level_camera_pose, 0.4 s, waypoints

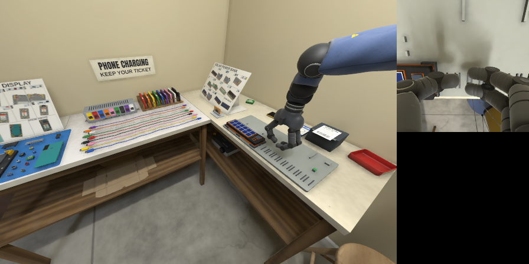R 363 420 466, 0 100 0, 45 0 -89, 10, tips 0 -17 158, 15 17 160, -15 15 160. Camera 475, 0 60 80, 100 0 0
R591605366500600500545500411010t500500500i500500500m500500500

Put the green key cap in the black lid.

R609605346501600499532499405007t500502499i500499500m500498499
